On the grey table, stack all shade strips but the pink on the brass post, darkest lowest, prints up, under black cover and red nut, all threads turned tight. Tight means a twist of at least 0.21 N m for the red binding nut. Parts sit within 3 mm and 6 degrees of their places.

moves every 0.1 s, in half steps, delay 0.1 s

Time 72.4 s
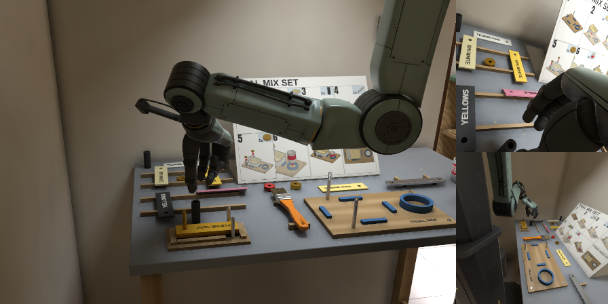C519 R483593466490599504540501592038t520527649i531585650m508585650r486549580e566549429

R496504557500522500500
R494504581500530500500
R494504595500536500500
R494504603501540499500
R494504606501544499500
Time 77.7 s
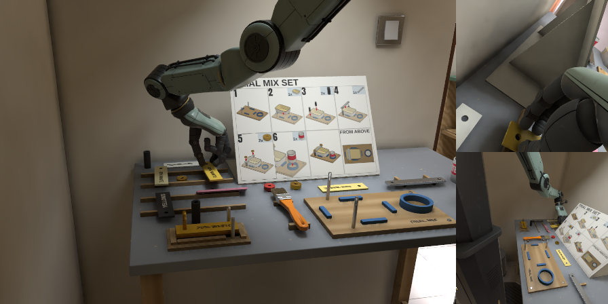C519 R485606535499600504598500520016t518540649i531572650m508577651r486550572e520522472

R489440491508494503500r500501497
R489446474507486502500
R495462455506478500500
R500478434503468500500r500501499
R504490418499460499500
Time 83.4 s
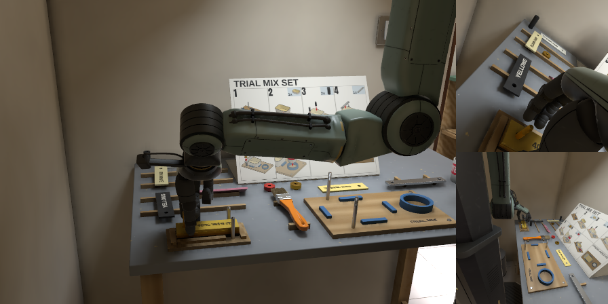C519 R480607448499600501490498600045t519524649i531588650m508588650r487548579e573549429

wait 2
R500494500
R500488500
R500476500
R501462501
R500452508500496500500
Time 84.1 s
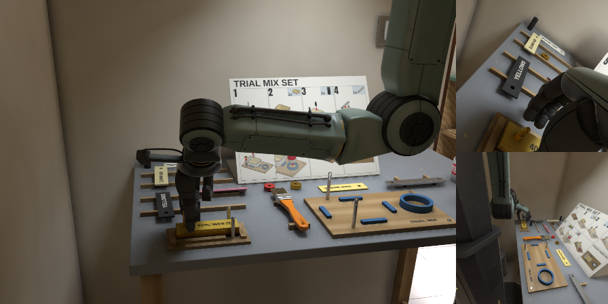C519 R480603448499600501490498600045t519524649i531588650m508588650r487548580e573549429

R500448523500490500500
R499456545500482500500
R499474571499472499500
R500488583499466501500
R500496586500466503500
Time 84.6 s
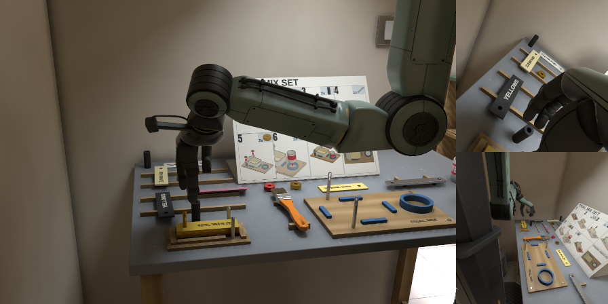C519 R479592460499600500473500596045t519524649i531588650m508588650r487548580e578549429

R500502583500466500500
R498504582500464500500
R498504582500466503500
R500502566503474503500
R501502544503484503500
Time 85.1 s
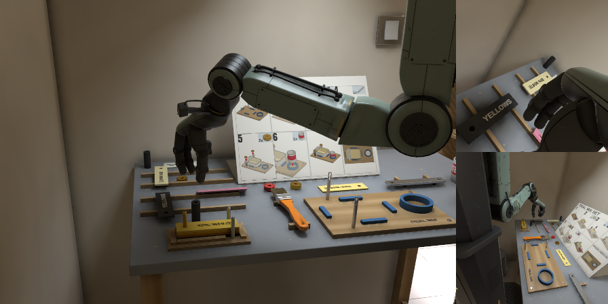C519 R479593483499600498444501583045t519524649i531588650m508588650r487548580e578549427

R500500523501492501500
R498500507
hold
hold
hold
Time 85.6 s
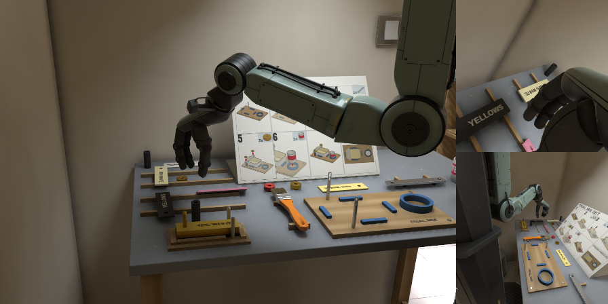C519 R479593487498600498439500579045t519524649i531588650m508588650r487548580e577549427

B500500494
B500500480
R501500501 B500500465
B500500455
B500500452
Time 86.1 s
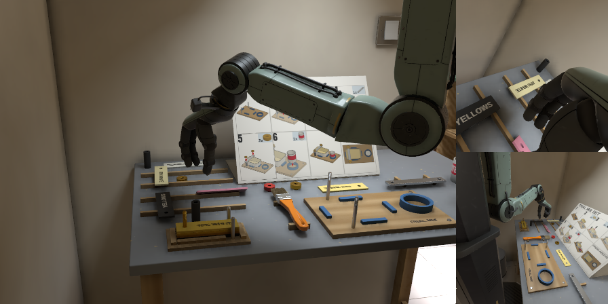C519 R485593495498600499445500584045t519524649i531588650m508588650r487548580e578549428

B500500456
B500500465
B500500479
B498500491
R499500499 B493500491
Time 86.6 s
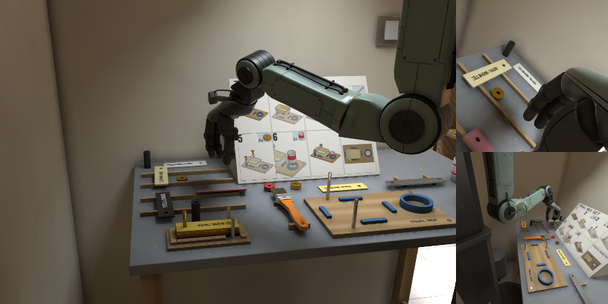C519 R495593508498600499457500590045t519524649i531588650m508588650r487548580e580549429

B485500480
B477501468
B469501458
R506496500 B463502451
B459502444
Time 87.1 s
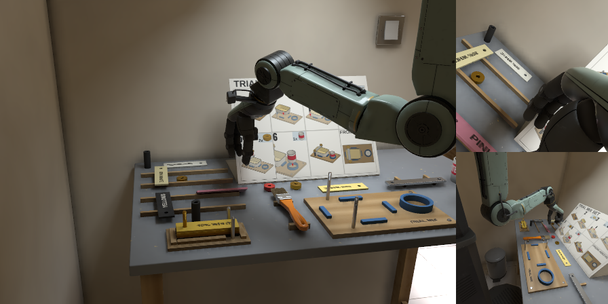C519 R510593510498600499465501594045t519524649i531588650m508588650r487548580e587549424

B456502441
B455503440
B455503439
R501500499 B457502444
B462502450
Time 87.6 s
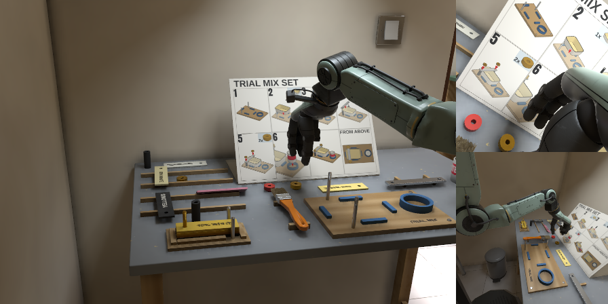C519 R554593508498600499489500599045t519524649i531588650m508588650r487548580e608549404

B467502455
R496502501 B473501465
B481501476
B490501486
R496502504
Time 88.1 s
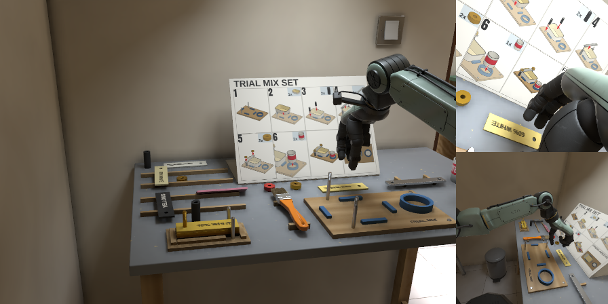C519 R577593501497600500503500600045t519524649i531588650m508588650r487548580e616549393

R496502504
hold
hold
hold
R521498522500490500500 B500500500
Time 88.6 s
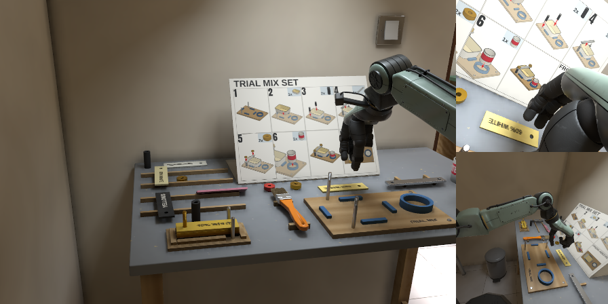C519 R577593502498600500503500600045t519524649i531588650m508588650r487548580e616549393

R539500546500480500500
R548500559500476500500
R550498560501476501500
R540498545501482501500
R526498527500488500500
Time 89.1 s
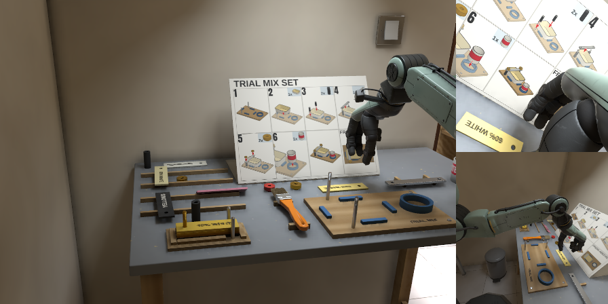C519 R588593515497600499484500599045t519524649i531588650m508588650r487548580e613549403

R512498513
R503500503
hold
hold
R490518498
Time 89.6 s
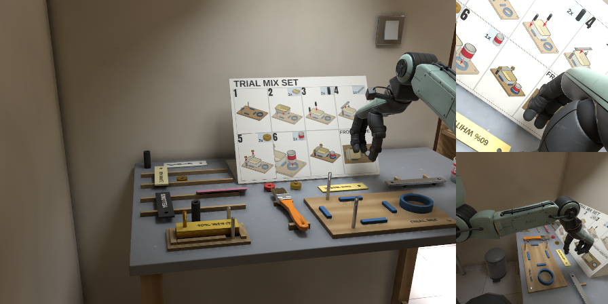C519 R590593517497600499480501598045t519524649i531588650m508588650r487548580e613549405

R480538497
R479552495
R482560495
R489560497
R496554499
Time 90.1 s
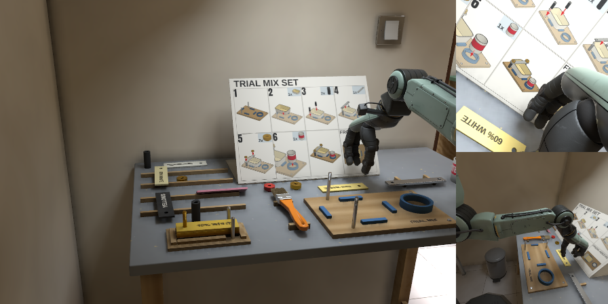C519 R586605516498600499481501598045t519524649i531588650m508588650r487548580e613549404

R500540500
R500528500
R500516500
R500508500
hold
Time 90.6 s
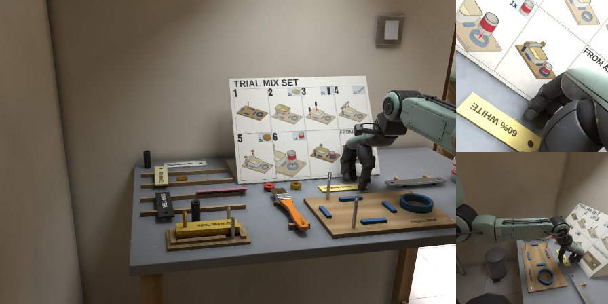C519 R585614516497600499481501598045t519524649i531588650m508588650r487548580e613549404

hold
hold
Rt500504500i500497500m500497500
Rt500505500i500495500m500495500
Rt500505500i500495500m500495500
Rt500504500i500495500m500495500
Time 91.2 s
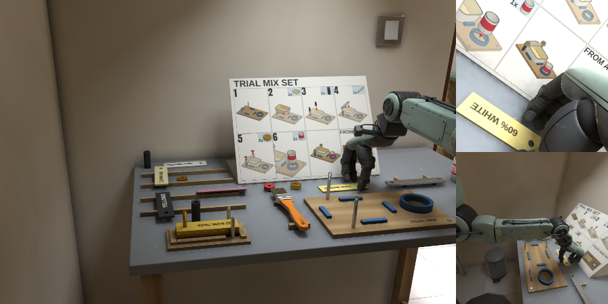C519 R586614516497600499481500598037t520528649i531584650m508584650r487548580e613549404

Rt500504500i500495500m500495500
Rt500504500i500495500m500495500
Rt500504500i500495500m500495500
Rt500504500i500495500m500495500
Rt500505500i500495500m500495500
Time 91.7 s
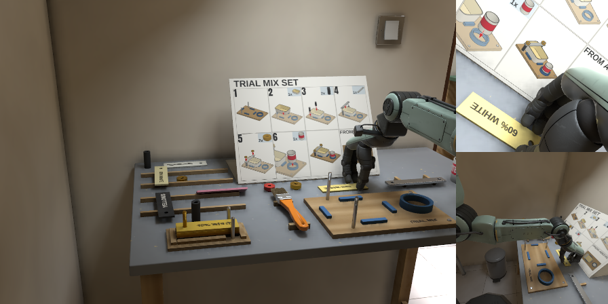C519 R586614516497600499481500598023t520534649i531576650m508576650r487548580e613549404

Rt500505500i500495500m500495500
Rt500505500i500495500m500500499
Rt499500500i500495500m500501500
Rt500503499i500499499m500498499
Rt500507498i499497499m500496499r500500499
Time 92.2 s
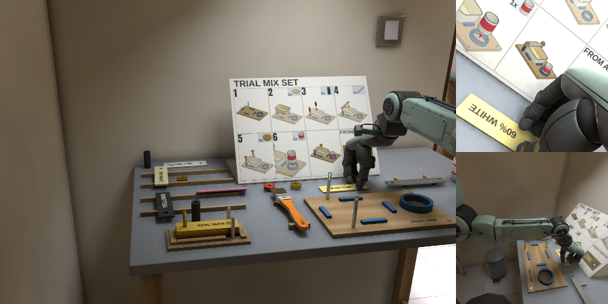C519 R586614516497600499481500598017t519537649i531570651m508575650r487548580e613549404

Rt501512497i499496498m500494498r500500496
Rt501514496i499495498m499493498
R500498500i499495498r500500496
R500494500r500500497
R500482500r500500497
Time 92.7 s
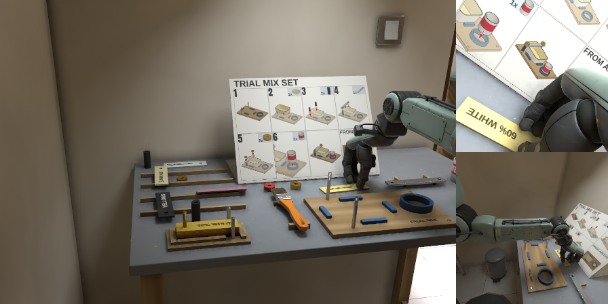C519 R586613516497600499481500598013t519539648i530566648m508576651r487549574e613549404

R500468500r500501497
R500452500
R499436499r500501497
R495426491500494500500
R489426477500486500500r500501497
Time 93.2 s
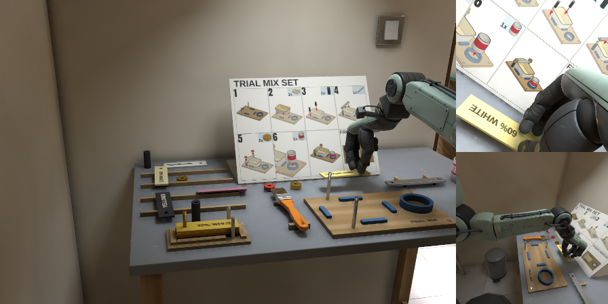C519 R585601516497600500480500598012t519540648i530565648m508577652r487550570e613549403

R480432459497476500500
R469442436497462500500
R459452417499452501500r500501499
R452458404499444501500
R451462400497440500500
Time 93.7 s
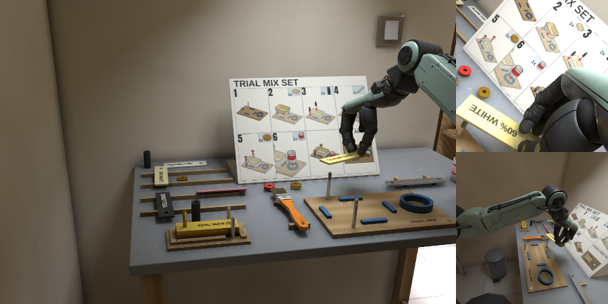C519 R576583497498600499445500583012t519540648i530565648m508577652r486551567e615549394

R451464400497440500500
R450466399496440501500
R450470399496440501500
R450474399496440501500
R450478399496440501500
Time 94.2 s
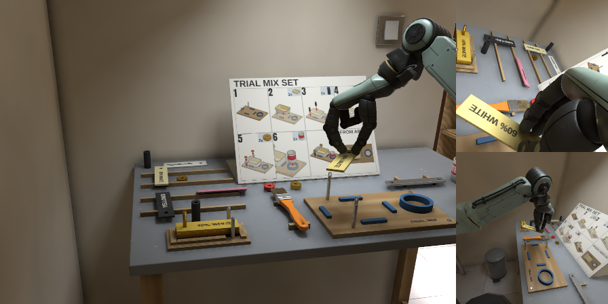C519 R562574469500600497409501541012t519540648i530565648m508577652r486551567e617548387

R451480400497440500500
R450482401497440500500
R448486400496440501500
R448492400496440501500
R450496401497440503500
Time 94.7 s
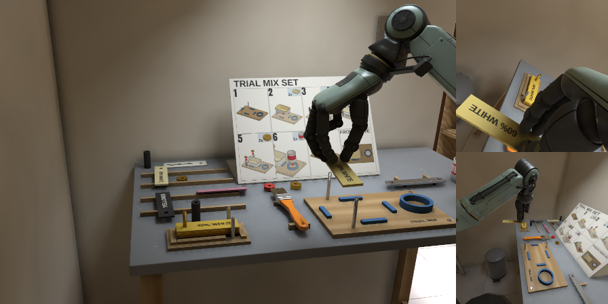C519 R550570444503600498400503491012t519540648i530565648m508577652r486551567e620548387

R450498401497440503500
R450502401496442501500
R448506400496442501500
R450510401496440501500
R450514401496440501500
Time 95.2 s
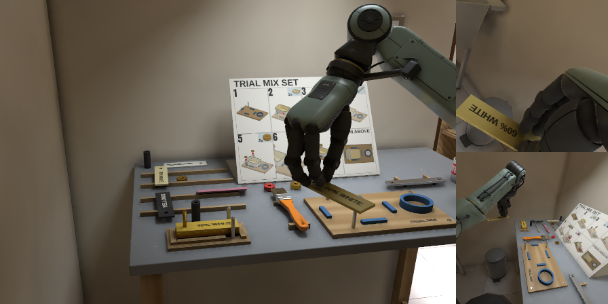C519 R535571414504600499424503435012t519540648i530565648m508577652r486551567e617549395

R448516403496442501500
R448520403496442501500
R448522403497440503500
R450524401497440503500
R450528401496442501500
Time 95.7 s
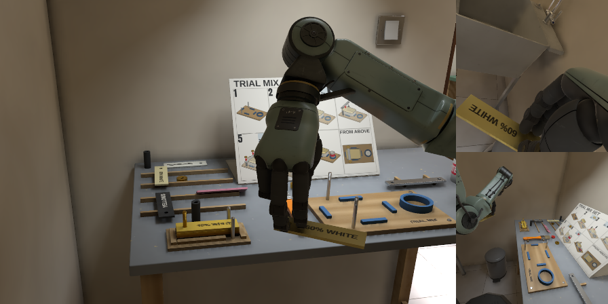C519 R523576390504600501465503406012t519540648i530565648m508577652r486551567e606549400

R448530403496442501500
R448532403496440501500
R448532403496442501500
R452532407497444500500
R456530414499448501500
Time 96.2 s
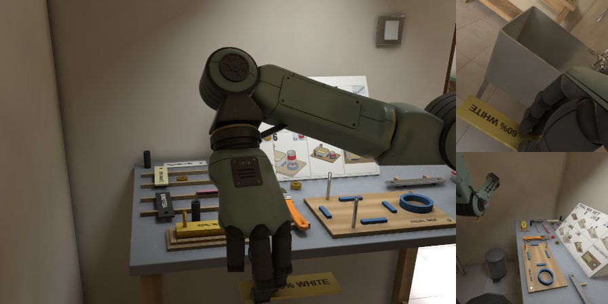C519 R509585364504600502520501402012t519540648i530565648m508577652r486551567e582544397

R459528420497454503500
R462526429496458501500
R467524437499462501500
R474518450499470501500
R482512464499478501500
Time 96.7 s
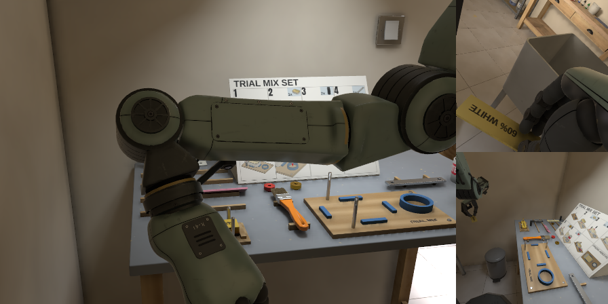C519 R499592345503600503558500419012t519540648i530565648m508577652r486551567e560533385

R492506480499488501500
hold
R500498500499500501500
hold
hold
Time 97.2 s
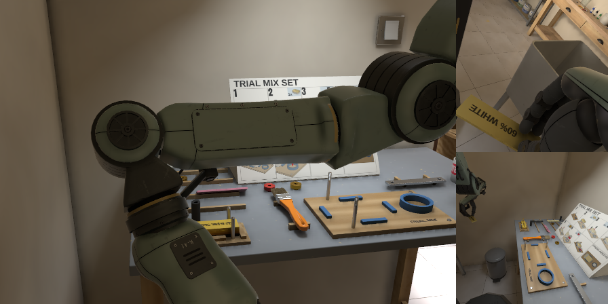C519 R497594341503600502564500423012t519540648i530565648m508577652r486551567e554528382

B504500505
B513500516
B525501530
B535501542
R497500506 B542502549
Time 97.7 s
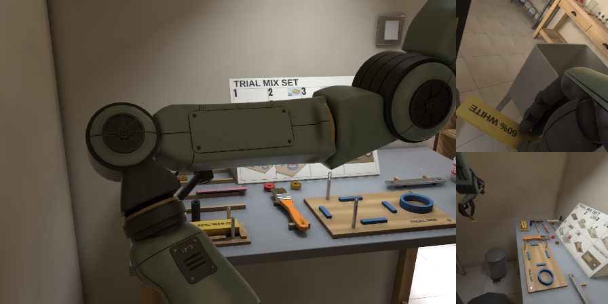C519 R497593339502600503570500429012t519540648i530565648m508577652r486551567e550528385

B545502554
B544502553
R501500496 B539502548
B532501539
R501500499 B522501525
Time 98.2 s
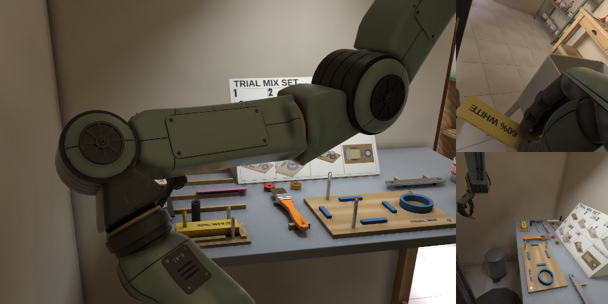C519 R495594336502600503582500443012t519540648i530565648m508577652r486551567e540528391

B511500512
B503500500
R503498497 B501500490
B503500482
B505500474
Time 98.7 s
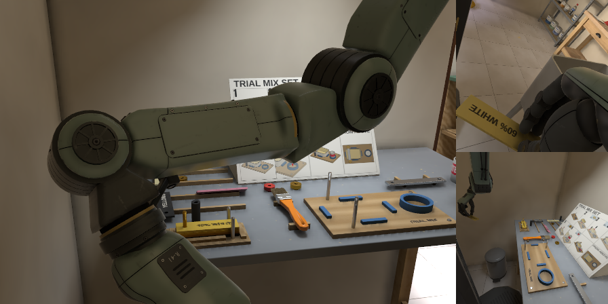C519 R494594338502600503583500444012t519540648i530565648m508577652r486551567e538528393

R496500507 B507500466
B508500459
B510500454
B511500448
R501500501 B511500443
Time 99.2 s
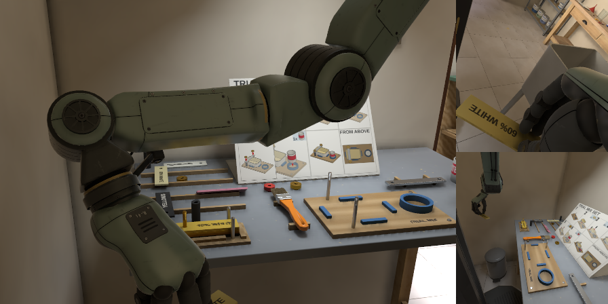C519 R482594359502600503573500432012t519540648i530565648m508577652r486551567e534528405

B512499439
B513499436
B514499435
B514499434
B514499434
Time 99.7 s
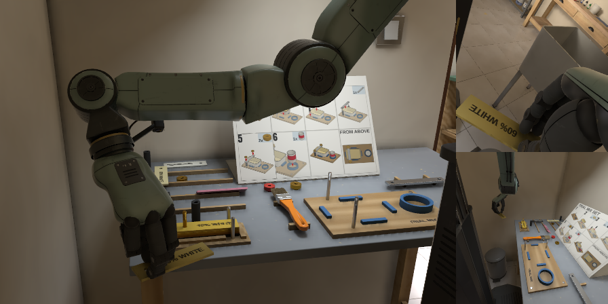C519 R469594400503600502553500415012t519540648i530565648m508577652r486551567e532528432

B513499435
B513499437
B513499441
B512500445
B510500450
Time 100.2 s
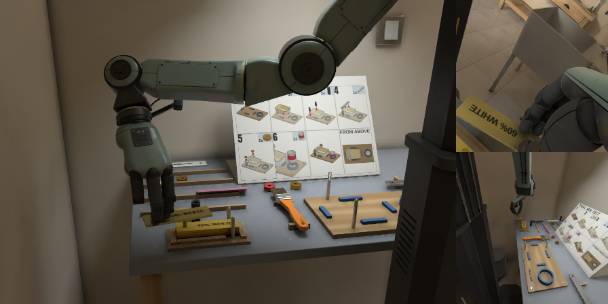C519 R467594438503600501531500405012t519540648i530565648m508577652r486551567e535528455

B509500455
B508500461
B507500468
B505500476
B503500484
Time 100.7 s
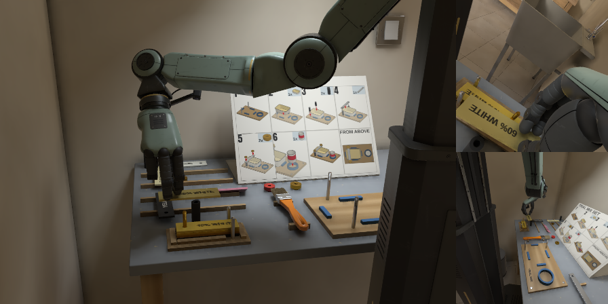C519 R470594460503600500518500402012t519540648i530565648m508577652r486551567e540528467

R499500496 B502500492
hold
hold
hold
R501500499 B500500500
R509500486499500499500
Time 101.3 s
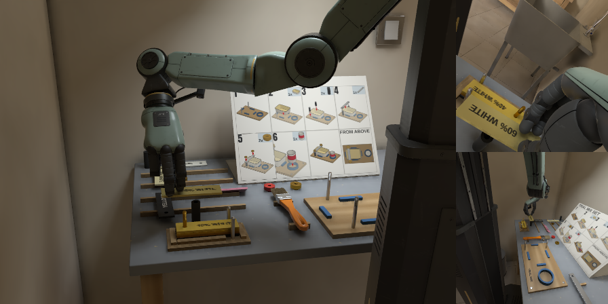C519 R470594462503600501516500401012t519540648i530565648m508577652r486551567e541528468

R519500471497500497500
R526502458496500496500
R531504454496498496500
R528504457496500496500
R525506462496500496500
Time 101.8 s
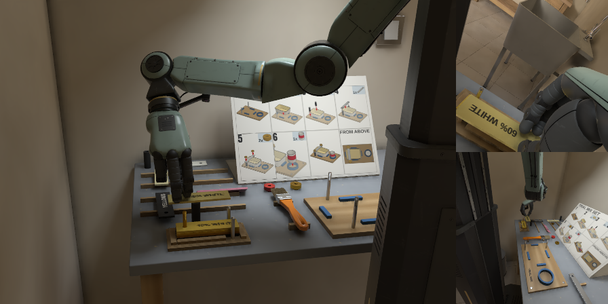C519 R476594453506600498517497402012t519540648i530565648m508577652r486551567e547533463

R516510476
R507512490497500497500
R500512497
R500510500
R500506500
